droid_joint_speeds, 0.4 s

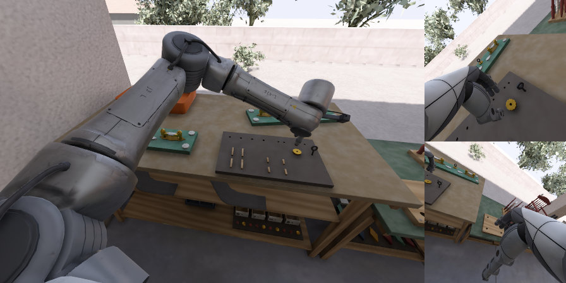R joints 16 137 -14 127 110 -36 35, 501 -452 254, 0 0 -100, 100 0 0, 104, tips 9 -10 133, 25 112 135, 7 113 135, -11 113 131. L joints 101 37 -99 97 64 -65 96, 732 4 89, 0 1 -100, -100 -7 0, 39, tips 14 -23 134, 25 -79 135, 7 -78 135, -11 -44 72. Torso joints 571. Base. Head 29 39. Camera 130 40 481, 68 38 -63, 49 -87 0

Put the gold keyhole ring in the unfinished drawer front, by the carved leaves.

[0.00, 0.00, 0.00, 0.00, 0.00, 0.00, 0.00, 0.00, 0.000, 0.000, 0.000, 0.000, 0.000, 0.000, 0.000, 0.000, 0.000, 0.000, 0.000, 0.000, -0.01, -0.01, 0.00, -0.01, -0.01, 0.00, 0.00, 0.62, 0.000, 0.000, 0.000, 0.000, 0.000, 0.000, 0.000, 0.000, 0.000, 0.000, 0.000, 0.000, 0.000, 0.000, 0.000, 0.000, 0.00, 0.00]
